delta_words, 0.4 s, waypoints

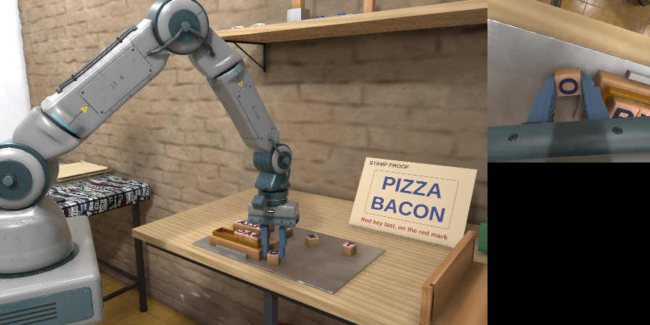R 63 403 905, 1 100 -2, -94 1 33, 27. Base. Camera 433, 0 20 98, 100 2 0

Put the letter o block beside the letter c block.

R left 1 up 19 ccw 1 close 27
